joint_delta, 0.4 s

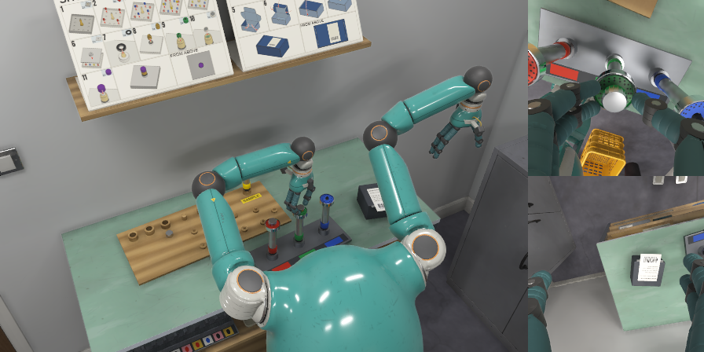R joints 133 23 79 89 61 114 -4, 341 -490 405, 0 0 -100, 0 100 0, 126, tips 0 -75 146, 12 74 147, -12 74 147. L joints 113 34 -71 93 -79 94 25, 430 -37 197, 0 -1 -100, 51 -86 1, 31, tips 0 24 145, 12 -23 147, -12 -23 147. Torso joints 453. Base. Camera -671 374 1376, 72 -19 -67, -26 -96 -1

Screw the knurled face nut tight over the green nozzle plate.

R501500500500500500500500 L520510472503519477975501t500500500i500499500m500500500 B500500500
